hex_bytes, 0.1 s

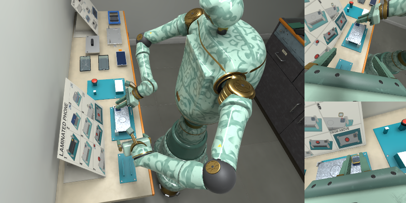R -123 953 738, -78 61 -13, -17 0 99, 24. L -33 874 481, -25 67 70, 95 1 32, 110. Base. Camera 1035, 5 78 63, 100 -7 0

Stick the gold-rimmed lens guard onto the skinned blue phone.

7F47F780A800800800D2C800800800800800800000800800800
